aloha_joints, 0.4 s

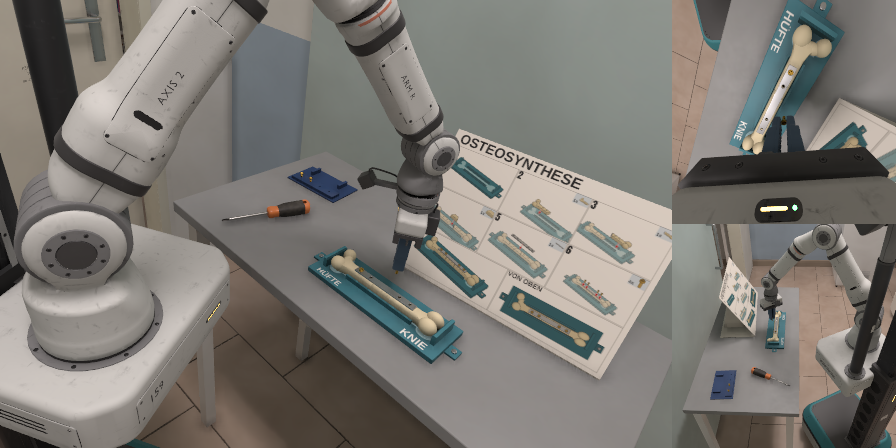R joints -40 30 112 0 38 -144, 434 312 92, -1 0 -100, -6 100 0, 7. Torso joints 544. Base. Camera 433 -363 596, -15 82 -56, 96 26 12
[-0.694, 0.516, 1.962, 0.006, 0.669, -2.515, 0.07, 0.544, 0.000, 0.000, 0.000]

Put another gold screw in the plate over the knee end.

[-0.602, 0.519, 1.965, 0.007, 0.662, -2.815, 0.00, 0.544, 0.000, 0.000, -0.001]
